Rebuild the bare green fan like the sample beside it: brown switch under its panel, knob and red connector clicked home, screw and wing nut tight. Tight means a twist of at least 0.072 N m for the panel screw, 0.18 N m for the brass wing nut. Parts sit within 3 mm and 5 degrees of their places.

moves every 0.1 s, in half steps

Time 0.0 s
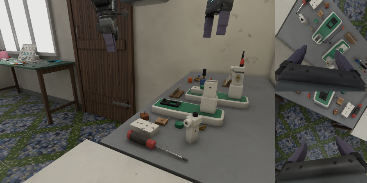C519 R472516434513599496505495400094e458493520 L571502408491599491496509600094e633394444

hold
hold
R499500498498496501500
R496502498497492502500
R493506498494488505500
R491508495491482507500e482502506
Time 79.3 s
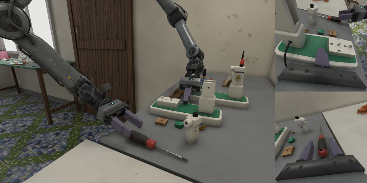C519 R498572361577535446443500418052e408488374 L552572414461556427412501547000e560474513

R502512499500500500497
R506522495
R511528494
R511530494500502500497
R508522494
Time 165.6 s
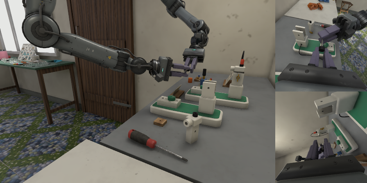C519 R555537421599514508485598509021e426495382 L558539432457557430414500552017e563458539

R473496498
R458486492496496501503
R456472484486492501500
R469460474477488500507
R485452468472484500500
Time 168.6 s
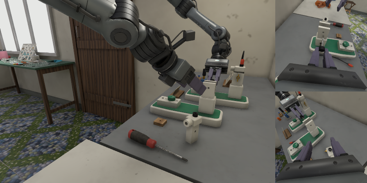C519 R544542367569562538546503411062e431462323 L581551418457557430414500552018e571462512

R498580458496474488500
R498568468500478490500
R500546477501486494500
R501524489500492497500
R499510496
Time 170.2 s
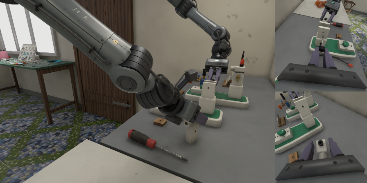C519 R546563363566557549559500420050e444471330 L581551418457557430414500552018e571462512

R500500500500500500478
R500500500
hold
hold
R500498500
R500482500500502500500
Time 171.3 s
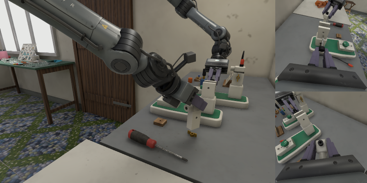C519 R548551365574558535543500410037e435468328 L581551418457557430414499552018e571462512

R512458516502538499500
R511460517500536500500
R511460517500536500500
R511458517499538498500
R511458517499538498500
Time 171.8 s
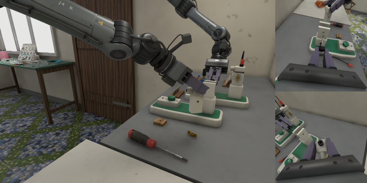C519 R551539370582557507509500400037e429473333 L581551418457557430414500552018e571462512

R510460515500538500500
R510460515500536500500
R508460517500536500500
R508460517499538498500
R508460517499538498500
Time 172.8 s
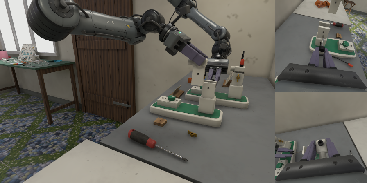C519 R554520378571557459450501414037e453487353 L581551418457557430414500552018e571462512

Re523492490
hold
hold
R502498499
hold
R502498499
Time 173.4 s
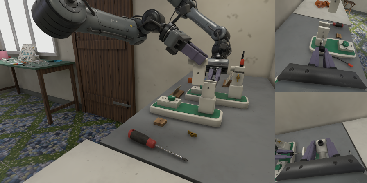C519 R554520378571557458449500414037e456486352 L581551418457557430414500552018e571462512

hold
R502498499
hold
hold
R513500513501500502500e520500509
R530502528e542500521
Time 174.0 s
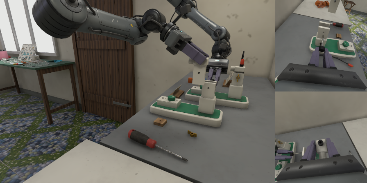C519 R555520378570558459449500414037e457486352 L581551418457557430414499552018e571462512

R549504546502500503500e558504538
R559506558e565506556
R564504564502502503500
R560504560502500503500
R537506537502500503500
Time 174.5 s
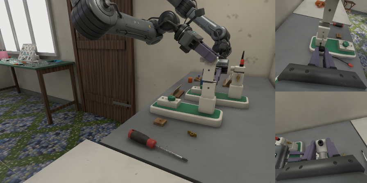C519 R570521393569560459448500414037e473488367 L581551418457557430414500552018e571462512

R509508511
hold
R499502498
hold
hold
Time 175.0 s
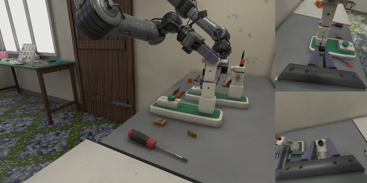C519 R572522395568561459448501414037e474488369 L581551418457557430414500552018e571462512

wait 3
R497500500
hold
R500500500
hold
hold
R500500500498500497500
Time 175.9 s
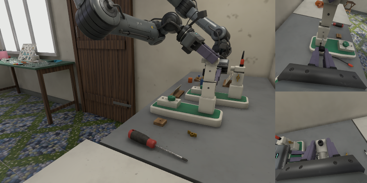C519 R571522395568561459448501414037e474488369 L581551418457557430414500552018e571462512

R502500499495500494500
R503500500495500494500
R501502502
R500504500
R500504500
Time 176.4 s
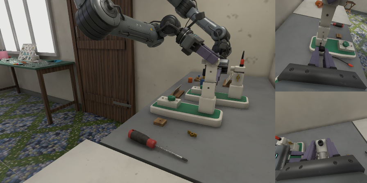C519 R572523395570557458448500414037e474488369 L581551418457557430414500552018e571462512

hold
R500504500
R500506500
hold
R500500500
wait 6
R500498500
R499496498
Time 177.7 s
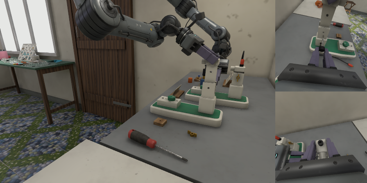C519 R572523395570557458448500414037e474488369 L581551418457557430414500552018e571462512

R499496498498500501500
hold
hold
R500502500
R500504500
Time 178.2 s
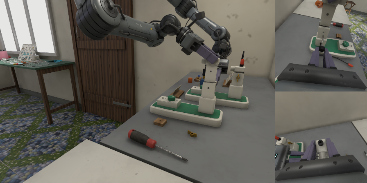C519 R572523395570557457448499414037e474488369 L581551418457557430414500552018e571462512

R500504500
R500502500
R500504500
hold
R500506500
R500508500
R500500500
hold
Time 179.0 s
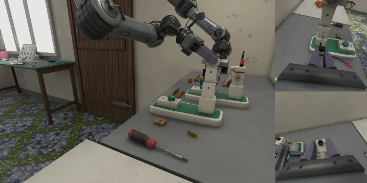C519 R572523395570557457448499414037e474488369 L581551418457557430414500552018e571462512

hold
hold
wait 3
R499502498
R498502497
hold
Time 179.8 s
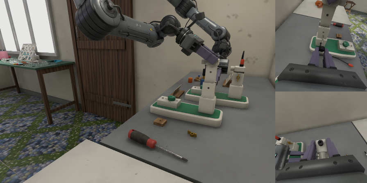C519 R571523395570557457448499414037e474488369 L581551418457557430414500552018e571462512

R498502497
hold
hold
R500502500
R501502502
R502502503
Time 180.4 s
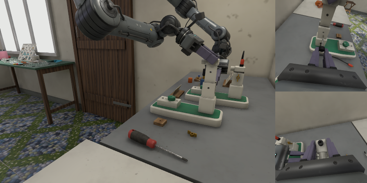C519 R571523395570557457448499414037e474488369 L581551418457557430414500552018e571462512

R502502503
R502502506500500500500
hold
hold
hold
R500502500
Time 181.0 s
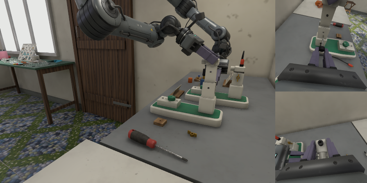C519 R572523395570557457448499415037e474488370 L581551418457557430414500552018e571462512

R499502498
R499504498
R499506498
hold
R499508498
R499512498
R499518498
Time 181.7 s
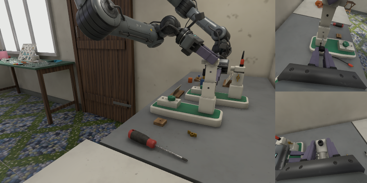C519 R572523395570557457448499415037e474488370 L581551418457557430414500552018e571462512

R499500498500500500500
hold
hold
hold
hold
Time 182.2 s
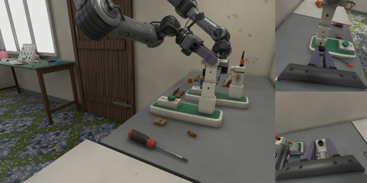C519 R571523395570557457448499415037e474488370 L581551418457557430414500552018e571462512

hold
R502500499
R499500496501502502500
R498502494501504502500
R498502494
hold
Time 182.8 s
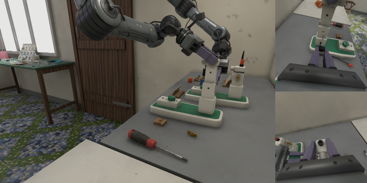C519 R571523394569558456447499415037e474488370 L581551418457557430414500552018e571462512

R498500497
R499500498
R501500502
R504500505
R505500506
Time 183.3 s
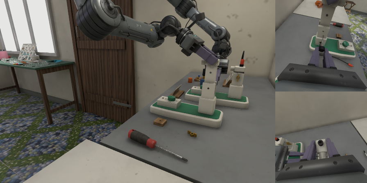C519 R571523394569558456447499415037e474488370 L581551418457557430414500552018e571462512

R503500508
R503498508
R502498506502500499500
hold
hold
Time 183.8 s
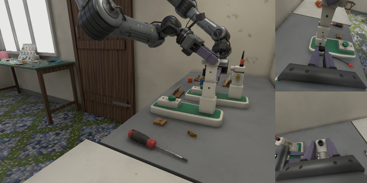C519 R572523395569558456447499415037e475488371 L581551418457557430414500552018e571462512

R499500498
R499500496
R498502494
hold
R499504498
